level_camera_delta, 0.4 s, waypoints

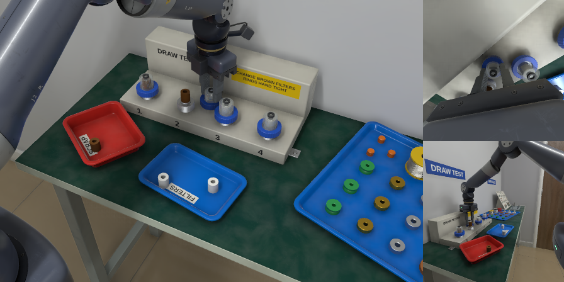R 1 656 804, 0 100 0, 67 0 -74, 30. Base. Camera 722, 0 71 70, 100 0 0

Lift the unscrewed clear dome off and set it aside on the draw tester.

R500501500500500500515 B500500500
